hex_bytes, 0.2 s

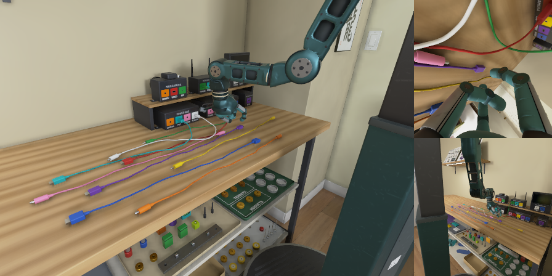R 122 324 883, 48 71 52, 49 -71 51, 35, tips 0 29 107, 21 12 152, -20 12 153. Base. Camera 370, 0 42 91, 100 -1 0

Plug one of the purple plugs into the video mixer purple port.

7DA7CF82B7EE7DC81BC47800800800800800800800800800800800800
